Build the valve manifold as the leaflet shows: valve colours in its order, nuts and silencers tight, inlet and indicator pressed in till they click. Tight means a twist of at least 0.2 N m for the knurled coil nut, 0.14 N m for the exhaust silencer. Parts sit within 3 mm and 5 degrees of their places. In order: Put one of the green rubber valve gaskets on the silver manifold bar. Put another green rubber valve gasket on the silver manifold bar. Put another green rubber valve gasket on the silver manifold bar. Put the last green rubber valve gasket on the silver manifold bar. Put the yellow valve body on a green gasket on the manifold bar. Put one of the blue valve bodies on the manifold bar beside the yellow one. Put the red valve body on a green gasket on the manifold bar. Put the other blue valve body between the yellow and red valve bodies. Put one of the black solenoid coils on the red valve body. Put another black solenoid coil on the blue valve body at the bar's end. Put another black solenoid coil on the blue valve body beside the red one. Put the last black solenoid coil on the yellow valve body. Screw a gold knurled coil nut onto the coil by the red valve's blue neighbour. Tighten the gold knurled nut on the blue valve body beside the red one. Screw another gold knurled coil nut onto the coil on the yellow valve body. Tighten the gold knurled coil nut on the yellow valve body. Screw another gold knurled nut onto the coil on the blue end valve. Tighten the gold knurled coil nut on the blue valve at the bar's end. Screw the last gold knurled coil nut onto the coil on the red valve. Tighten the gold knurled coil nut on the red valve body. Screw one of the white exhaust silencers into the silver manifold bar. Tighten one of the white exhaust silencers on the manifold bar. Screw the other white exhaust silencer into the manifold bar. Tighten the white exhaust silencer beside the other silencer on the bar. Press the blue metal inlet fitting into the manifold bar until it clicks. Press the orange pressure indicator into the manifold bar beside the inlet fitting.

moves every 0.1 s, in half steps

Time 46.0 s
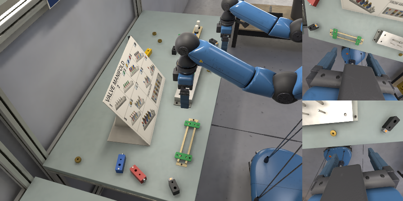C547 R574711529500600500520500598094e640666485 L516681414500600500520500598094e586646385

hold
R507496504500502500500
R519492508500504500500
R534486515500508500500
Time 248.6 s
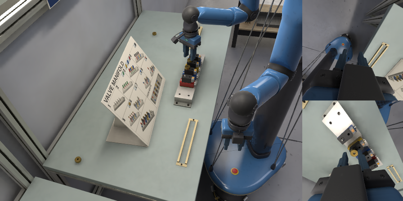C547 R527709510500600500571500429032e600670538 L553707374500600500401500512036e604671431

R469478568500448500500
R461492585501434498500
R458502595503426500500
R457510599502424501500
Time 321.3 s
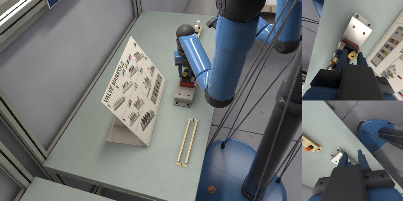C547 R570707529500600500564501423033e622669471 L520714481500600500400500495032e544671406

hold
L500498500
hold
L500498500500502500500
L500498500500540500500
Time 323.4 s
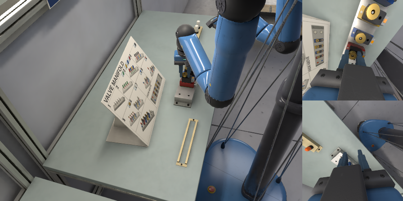C547 R570707530500600500564501423033e622669471 L520714481500600500597500477025e544671406

L500498500500616500500
L500498500500616500500
L500498500500616500500
L500498500500616500500
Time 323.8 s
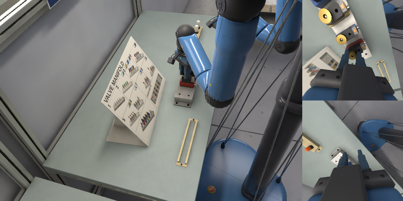C547 R570707530500600500564501423033e622669471 L520714481500600500544500410025e544671406

L500498500500618500500
L500498500500618500500
L500498500500616500500
L500498500500616500500
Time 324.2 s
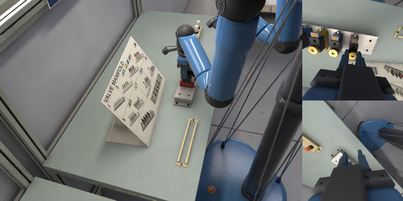C547 R570707530500600500564501423033e622669471 L520714481500600500458500409025e544671406

L500498500500614500500
L500498500500576500500
L500498500500530500500
hold
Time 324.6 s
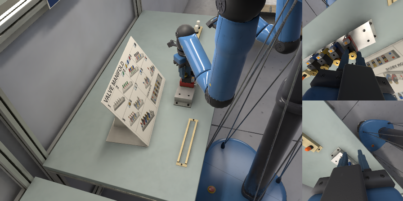C547 R570707530500600500564501423033e622669471 L520714481500600500416500445025e544671406

hold
L500498500502498501510
L500498500502498501508
L500498500500500500500
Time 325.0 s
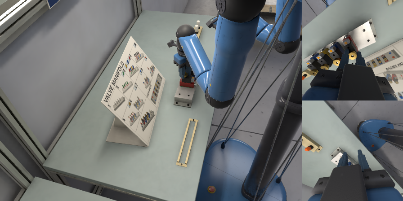C547 R570707529500600500564501423033e622669471 L520714481500600501416500446025e544671405

hold
hold
hold
L500500500500496500500
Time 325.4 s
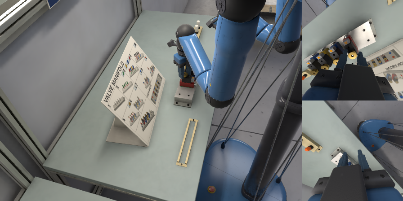C547 R570707530500600500564501423033e622668471 L520714481500600500416500446033e544671406

L500500500500464500500
L500500500500422500500
L501500498500398500500
L501500498500394500500
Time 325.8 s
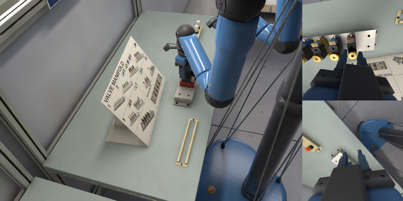C547 R570707529500600500564501423033e622668471 L520714481500600500452500412033e544671406

L500500500500394500500
L500500500500392500500
L500500500500392500500
L500500500500394500500
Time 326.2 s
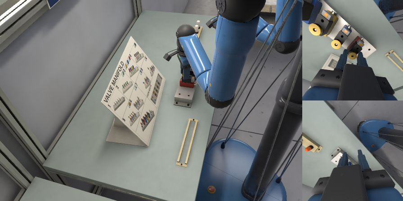C547 R570707530500600500564501423033e622668471 L520714481500600500531500405033e544671406

L500498500500394500500
L500498500500394500500
L500500500500394500500
L500500500501392498500
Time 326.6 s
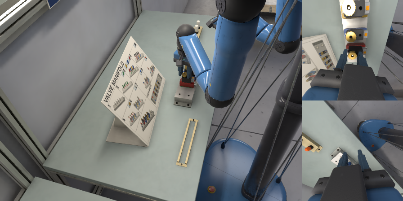C547 R570707530500600500564501423033e622668471 L520714481500600500590500457033e544671406

L500500500501392498500
L500500500500394500500
L500500500500394500500
L500498500500394500500
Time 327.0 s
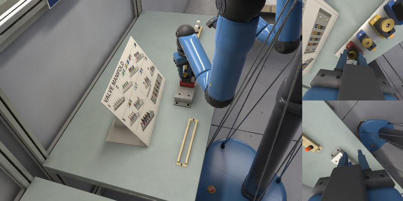C547 R570707529500600500564501423033e622669471 L520714481500600500596500527033e544671406

L500498500500394500500
L500500500500396500500
L500500500500430500500
L500500500500472500500
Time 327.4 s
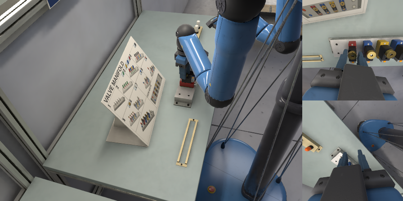C547 R570707530500600500564501423033e622669471 L520714481500600500548500588033e544671406

hold
hold
L500498500500502500467
hold
hold
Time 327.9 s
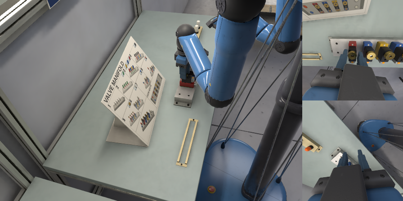C547 R570707530500600500564501423033e622668471 L520714481500600500546500589033e544671406

hold
hold
L500500500
L500500500502502501500
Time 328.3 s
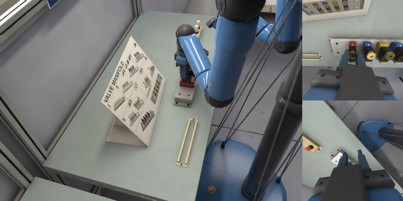C547 R570707529500600500564501423033e622668471 L520714481500600500546500589025e544671406

L500500500500538500500
L500500500500582500500
L500500500500604500500
L500500500500610500500
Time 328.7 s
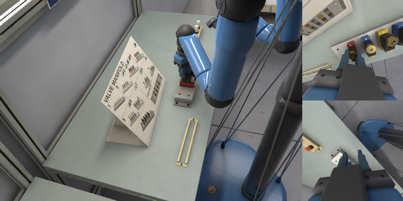C547 R570707529500600500564501423033e622669471 L520714481500600500584500555025e544671406

L500500500500610500500
L500500500500610500500
L500500500500610500500
L500500500499610502500
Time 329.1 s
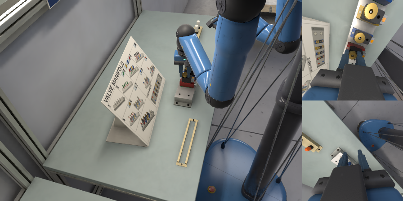C547 R570707529500600500564501423033e622669471 L520714481500600501597500474025e544671406

L500500500499610502500
L500500500500610500500
L500500500500610500500
L500500500499610502500
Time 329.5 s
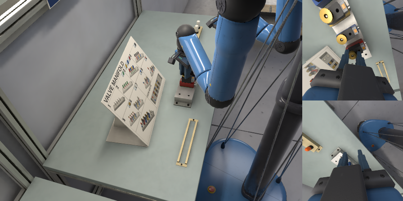C547 R570707529500600500564501423033e622669471 L520714481500600500546500411025e544671406

L500500500499612502500
L500500500500612500500
L500500500500614500500
L500500500500610500500
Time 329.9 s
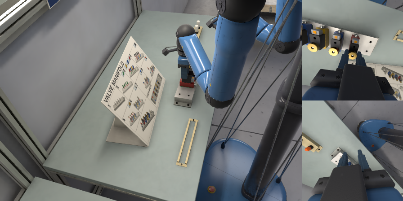C547 R570707529500600500564501423033e622668471 L520714481500600500465500406025e544671406

L500500500500574500500
L500500500500530500500
hold
hold
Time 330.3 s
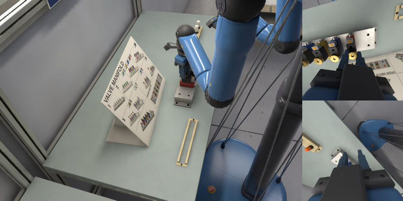C547 R570707529500600500564501423033e622668471 L520714481500600500436500423025e544671406

L500500500500530500500
L500500500500554500500
L500500500500540500500
hold
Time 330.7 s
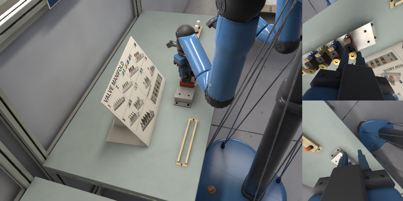C547 R570707530500600500564501423033e622669471 L520714481500600500419500441025e544671406

hold
L500500500500502500510
L500500500500502500508
hold
hold
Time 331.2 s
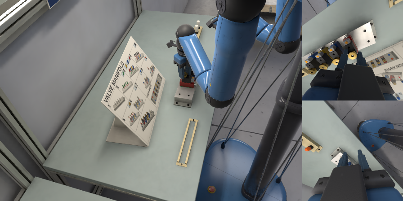C547 R570707529500600500564501423033e622669471 L520714481500600500419500442035e544671406

R499500502500496500506 L500498500
R497500510500484500500 L501486498
R494502523500470500500 L498474496500496500500
R487506544498444499500 L488470483500482500500
